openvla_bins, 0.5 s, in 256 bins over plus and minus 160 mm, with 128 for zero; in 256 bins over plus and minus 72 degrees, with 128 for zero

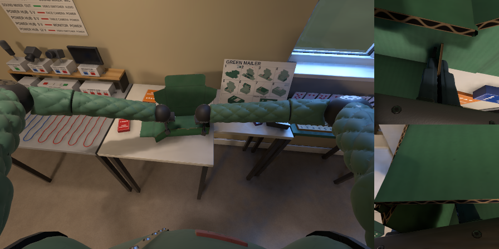R 110 -19 950, 14 15 98, -98 17 12, 38. L -123 -30 950, -1 10 100, -100 3 -1, 2. Base. Head 0 50. Camera 752, 0 -64 -77

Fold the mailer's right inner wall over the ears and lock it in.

131 135 136 128 128 128 41 128 128 128 128 128 128 0 128 128 128 128 128
